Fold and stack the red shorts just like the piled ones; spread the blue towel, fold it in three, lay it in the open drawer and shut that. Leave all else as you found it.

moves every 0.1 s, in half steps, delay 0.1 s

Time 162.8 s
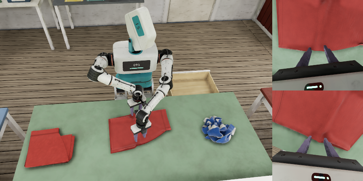C549 R503820471495600500414496448057e440718475 L510820417498600498584503554056e552746481

R505500505501470504500 L506500501505468503500
R505500505501470504500 L506500501505466503500
R507498505501468504500 L506500501505466505500
R507498505501468504500 L506498501505468505500
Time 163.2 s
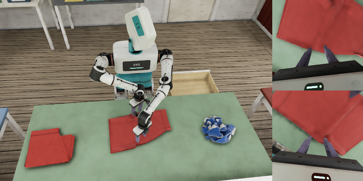C549 R504820472492600500427494432057e442719474 L511820417495600501570503572056e553747481

R505500505501470504500 L506498499507468503500
R505500505503470504500 L506500499507468503500
R505500505503470504500 L504500501505468503500
R507500505501470504500 L508500501505468503500e512494498
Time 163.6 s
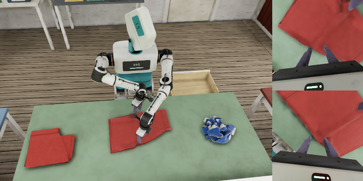C549 R505820473489599499448493415057e445721474 L513820417491600504547501588056e555748480

R505500505501468504500 L506498499507468505500
R505500505501468504503e516500502 L506498499507468505500
R507500505501470504500 L506500501505468503500
R507498505501470504500 L506500501505466503500
